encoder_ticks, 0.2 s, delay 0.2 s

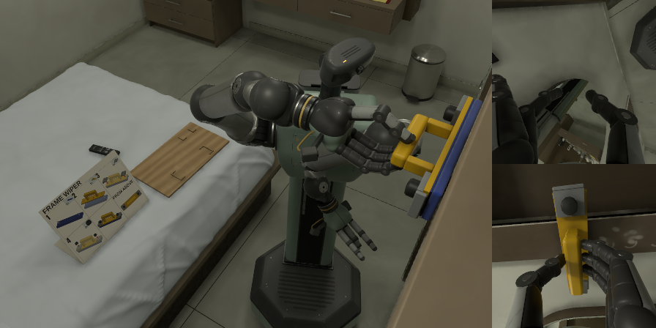R joints 141 16 -95 52 -17 38 -53, 617 87 1162, 41 91 0, 0 0 -100, 20, tips 0 -20 145, 23 18 146, 0 18 146, -23 18 146. L joints 133 -13 -109 136 -76 28 -102, 312 111 461, 24 56 -80, -76 -40 -51, 36, tips 0 28 145, 23 -101 131, 0 -26 146, -23 -102 129. Torso joints 741. Base. Camera 1149 -57 1648, -68 -13 -72, -15 99 -3
3649,2233,966,2639,1856,2475,1449,20,0,-20,145,23,18,146,0,18,146,-23,18,146,3563,1904,807,3592,1182,2368,886,36,0,28,145,23,-101,131,0,-26,146,-23,-102,129,741,0,0,2048

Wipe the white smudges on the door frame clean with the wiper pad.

3602,2318,981,2819,1876,2367,1435,5,0,4,134,23,6,142,0,4,141,-23,5,141,3562,1905,806,3592,1183,2368,884,36,0,28,145,23,-103,128,0,-26,146,-23,-102,129,741,0,0,2048
